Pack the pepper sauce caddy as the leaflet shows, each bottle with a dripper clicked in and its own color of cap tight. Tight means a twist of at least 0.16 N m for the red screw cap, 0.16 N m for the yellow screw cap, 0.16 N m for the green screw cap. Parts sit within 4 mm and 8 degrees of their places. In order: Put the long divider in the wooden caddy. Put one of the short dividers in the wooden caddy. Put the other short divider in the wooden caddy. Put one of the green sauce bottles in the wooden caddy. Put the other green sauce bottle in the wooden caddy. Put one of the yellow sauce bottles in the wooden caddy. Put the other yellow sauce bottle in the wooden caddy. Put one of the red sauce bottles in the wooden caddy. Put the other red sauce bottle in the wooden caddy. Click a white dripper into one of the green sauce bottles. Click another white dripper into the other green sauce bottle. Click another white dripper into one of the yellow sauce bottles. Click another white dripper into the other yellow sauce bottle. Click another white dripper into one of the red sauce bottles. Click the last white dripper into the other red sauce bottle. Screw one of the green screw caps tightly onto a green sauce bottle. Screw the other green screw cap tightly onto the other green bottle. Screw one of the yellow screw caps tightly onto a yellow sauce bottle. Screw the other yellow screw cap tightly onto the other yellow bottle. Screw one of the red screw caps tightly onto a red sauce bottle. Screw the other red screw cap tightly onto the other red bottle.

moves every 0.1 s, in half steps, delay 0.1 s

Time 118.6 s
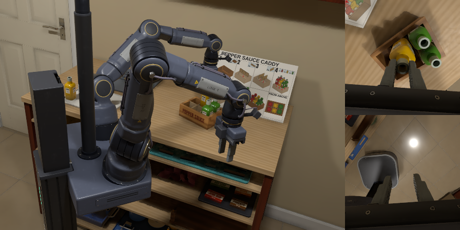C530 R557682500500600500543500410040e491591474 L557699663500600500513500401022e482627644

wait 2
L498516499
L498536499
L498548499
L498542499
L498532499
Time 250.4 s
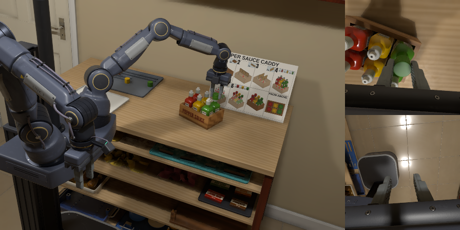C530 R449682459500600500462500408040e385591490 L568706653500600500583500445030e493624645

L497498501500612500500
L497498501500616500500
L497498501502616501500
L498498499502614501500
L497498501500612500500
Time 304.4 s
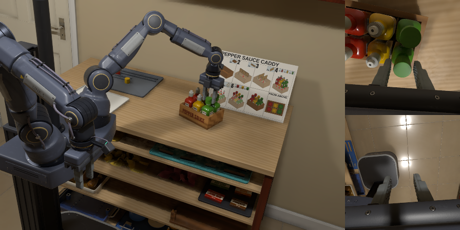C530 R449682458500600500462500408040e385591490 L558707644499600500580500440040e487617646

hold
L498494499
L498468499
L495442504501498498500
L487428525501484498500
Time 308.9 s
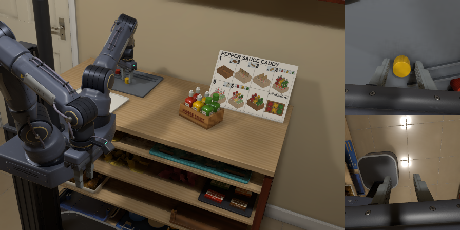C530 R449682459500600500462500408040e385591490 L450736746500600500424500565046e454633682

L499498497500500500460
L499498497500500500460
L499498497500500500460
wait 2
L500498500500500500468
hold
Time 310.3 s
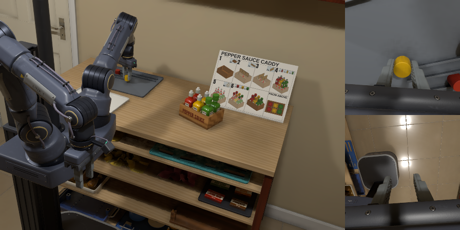C530 R449682459500600500462500408040e385591490 L450730746500600500424500565030e454630680

L593432443500522500500
L607450434500524500500
L612458428500524500500e523454447
L609460428500524500500e517460450
L609460426498526499500e515464454
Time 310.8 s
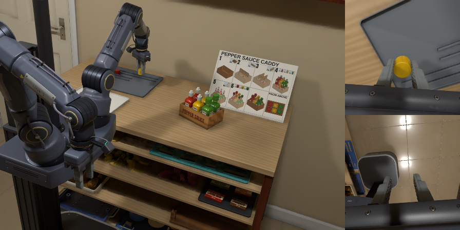C530 R449682459500600500462500408040e385591490 L473715732500600501437500577030e461615666

L608460423498526499500e516470456
L606460422500524500500e515474458
L604460421500524500500e513480462
L602460420500524500500e514484469
L603460419500526500500
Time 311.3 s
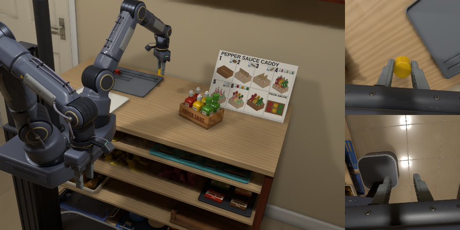C530 R449682459500600500462500408040e385591490 L501705712500600500456500590030e465607654

L600462417500524500500
L602462413498524499500
L598460411498524499500
L596460410500526500500
L595458408500526500500
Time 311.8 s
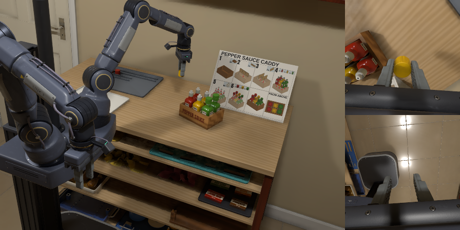C530 R449682459500600500462500408040e385591490 L528695691500600500476500597030e470605648

L593460409500526500500
L594460407498526499500
L585468416500522500500e544524485
L562492438500516500500e537524490
L533518463500510500500
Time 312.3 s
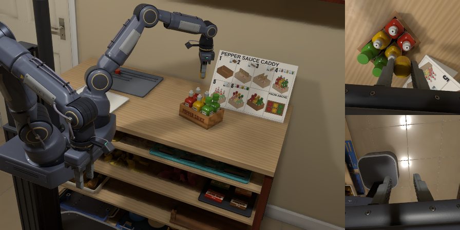C530 R449682458500600500462500408040e385591490 L552685667500600500499500600030e480609642

L512520486499504497500
L502508496
hold
hold
L497522501
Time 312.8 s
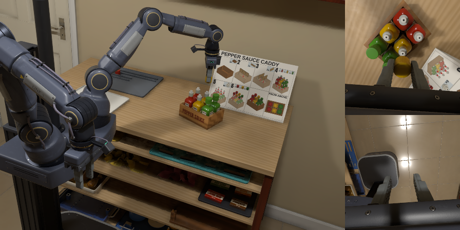C530 R449682459500600500462500408040e385591490 L557688663500600500503500600030e483611641

L497548501
L497562501
L497558501500500500500
L496544500
L496530500
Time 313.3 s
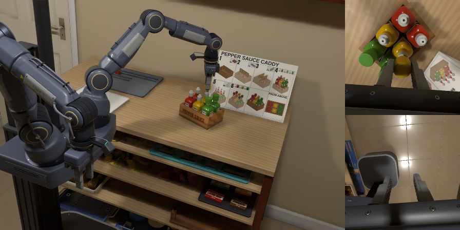C530 R449682459500600500462500408040e385591490 L557699663500600500503500600030e486614642

L497520501
L498518499
L498514499
hold
L497514501
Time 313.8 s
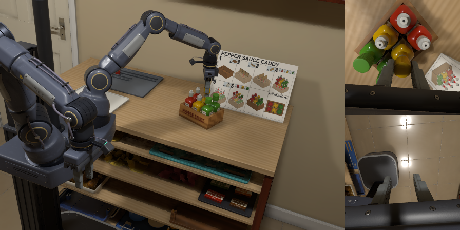C530 R449682458500600500462500408040e385591490 L557703663501600500503500600030e487615642

hold
L497514501499508502500
L497514501501544503500
L497514501501586503500
L497514501501608503500
L498502504499612502500e494510524
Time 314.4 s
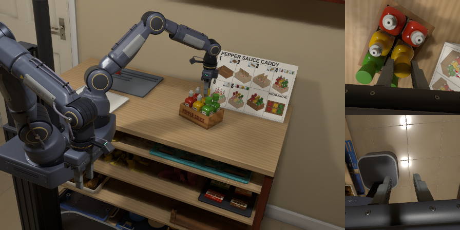C530 R449682458500600500462500408040e385591490 L557705663500600500541500591030e487616643

L499502502500612500500
L499502502500614500500
L499502502500616500500
L500502500500612500500
L500502500500612500500e496512521
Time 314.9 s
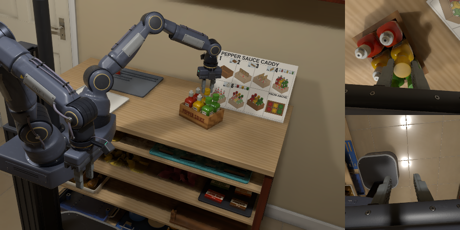C530 R449682458500600500462500408040e385591490 L557705663500600500599500515030e486618648

L500502500500614500500
L500502500500614500500
L499502497500616500500
L499502497500612500500e494512520
L499502497500614500500
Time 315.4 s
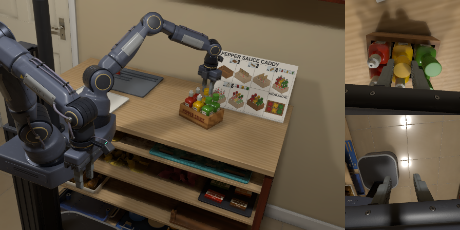C530 R449682458500600500462500408040e385591490 L558705663500600500565500424030e485620653

L498502499500612500500
L499502497500614500500
L497502496500614500500
L497502496500614500500e494514520
L496502498500614500500
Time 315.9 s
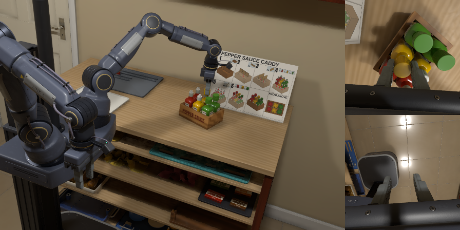C530 R449682458500600500462500408040e385591490 L558705663500600500472500404030e483623657

L496502498500612500500
L495502497500614500500
L495502497500614500500
L495502497500614500500e494516520
L494502499500614500500
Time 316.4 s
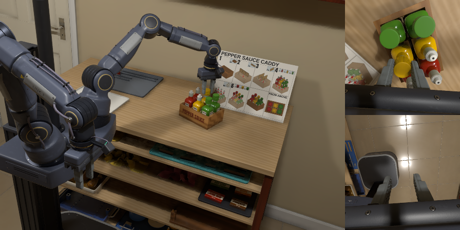C530 R449682458500600500462500408040e385591490 L558705662500600500404500471030e482625661

L496502500500616500500
L496502500500616500500
L496502500502614501500
L495502502500614500500e495520518
L495502502500614500500
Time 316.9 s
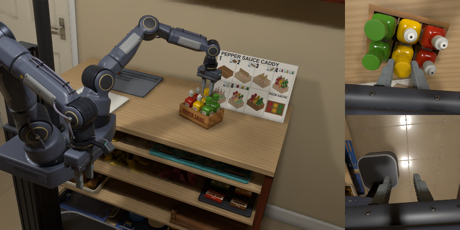C530 R449682459500600500462500408040e385591490 L557706662500600500424500566030e481629664

L495502502500606500500
L496502500502568501500
hold
hold
hold
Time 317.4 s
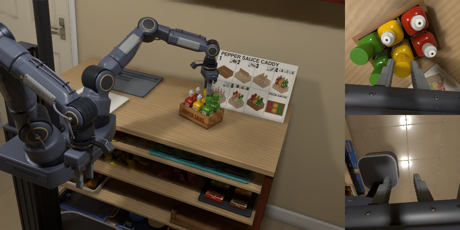C530 R449682458500600500462500408040e385591490 L557706663501600500475500597030e480632667

L497498501500500500500
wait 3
L498498499500500500510
L498498499500500500509
hold
hold
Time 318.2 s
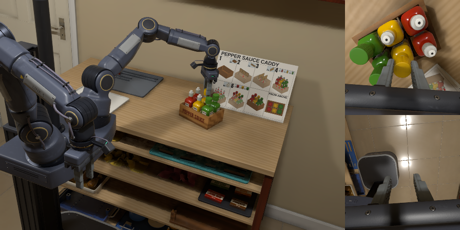C530 R449682459500600500462500408040e385591490 L557706663500600500475500597035e480632667

L496498498500484500500
L496500498500442500500
L498500499500406500500
L498500499500390500500
L499498497500388500500e505488487
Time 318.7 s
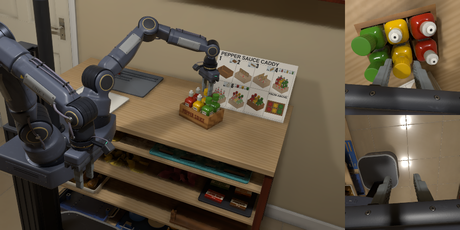C530 R449682459500600500462500408040e385591490 L557706663500600500443500582039e480630666

L498496499500386500500
L500496500500388500500
L500498500500388500500
L501498498500386500500e506492488
L500496500501388498500
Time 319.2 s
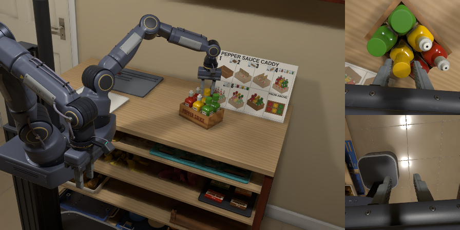C530 R449682459500600500462500408040e385591490 L557706662500600500400500496039e482627662

L500496500501390498500
L499498502500388500500
L499498502500390500500
L499498502500386500500
L497498501500388500500e504494488
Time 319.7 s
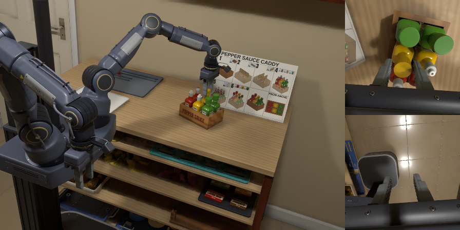C530 R449682459500600500462500408040e385591490 L558706663500600500450500414039e483624658

L497498501500388500500
L496498503500388500500
L497496501501386498500
L497498501501388498500
L496498500498388499500
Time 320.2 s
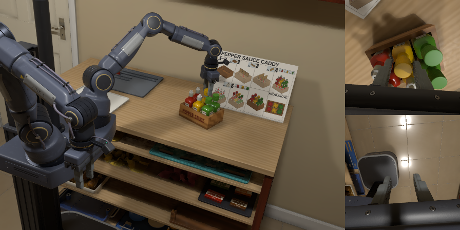C530 R449682459500600500462500408040e385591490 L558706663500600500546501411039e484621654

L495498502498388499500e503494490
L495498502500386500500
L496498500500386500500
L496498498501390498500
L496498500501388498500
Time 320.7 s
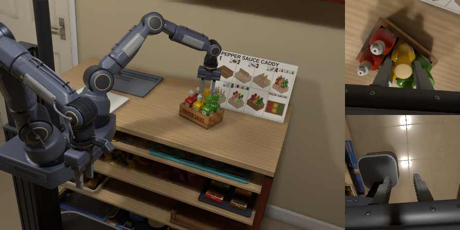C530 R449682459500600500462500408040e385591490 L557706663500600500600500491039e486619650

L494498499500388500500
L496498498500388500500e505496487
L496498498500388500500
L496498498501388498461
L496498498501386498500
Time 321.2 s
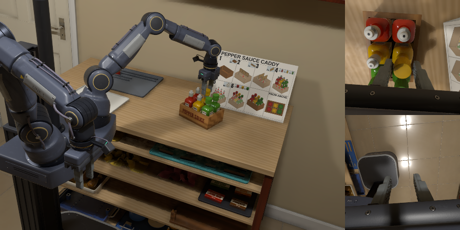C530 R449682459500600500462500408040e385591490 L557706663500600500562500578039e487617645

L496498498500406500500
L496498498500446500500
hold
L497498501
hold
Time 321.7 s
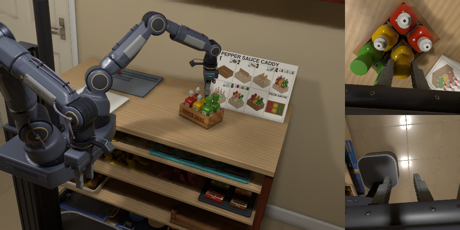C530 R449682458500600500462500408040e385591490 L557706663500600500502500600029e488616641

hold
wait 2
L497498501500544500500
L499498502500588500500
L499498502500612500500e492508525
L499498502500612500500
